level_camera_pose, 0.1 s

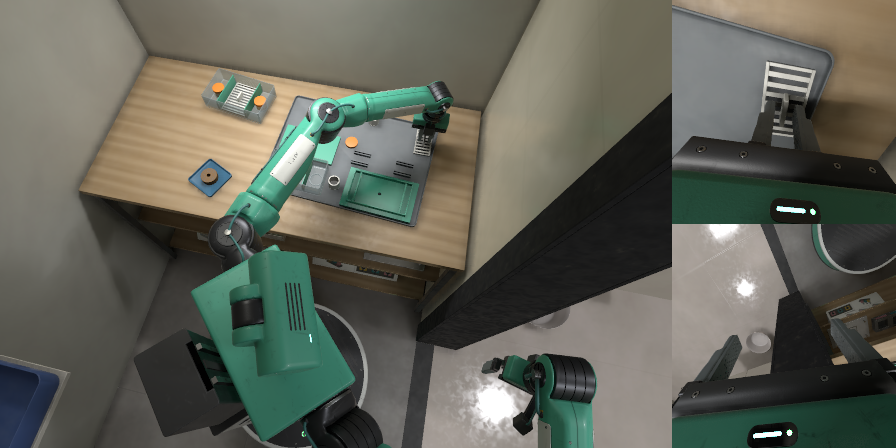R 364 922 25, 0 100 0, -90 0 44, 110. L 292 1177 816, 0 100 0, 98 0 -22, 22. Base. Camera 2014, -1 92 39, 100 1 0
R591731256500600500410500544110 L573794454500600500598500478022 B500500500

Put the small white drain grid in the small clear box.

L573796454500600500598500478022
